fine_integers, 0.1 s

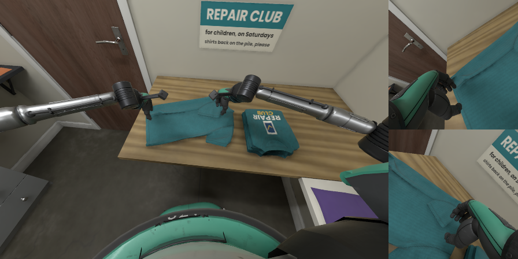R 525 -204 102, 5 1 -100, 100 5 5, 39, tips 15 20 125, 21 74 125, 4 73 125, -12 74 122, -28 76 109. L 541 122 100, 4 0 -100, -100 -3 -4, 39, tips 15 -20 124, 21 -74 125, 4 -74 125, -12 -74 121, -27 -76 109. Base. Head -9 49. Camera 110 -12 534, 58 -10 -81, -15 -99 1
52539,-20424,10151,21414,22547,614,3867,1495,1986,12451,2100,7370,12546,361,7337,12506,-1233,7405,12195,-2785,7606,10928,54129,12249,9977,-22381,21631,-408,3898,1515,-1978,12377,2104,-7368,12503,437,-7384,12525,-1241,-7355,12149,-2736,-7589,10913,0,0,0,-1496,8608

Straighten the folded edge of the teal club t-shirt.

48661,-19854,9641,21597,22554,395,3907,1502,1962,12436,2073,7411,12535,406,7312,12503,-1230,7410,12192,-2779,7624,10928,51289,12161,9496,-22291,21882,-180,3906,1533,-1985,12379,2094,-7289,12485,419,-7462,12564,-1273,-7342,12175,-2750,-7601,10935,24,-7,-1,-1498,8608
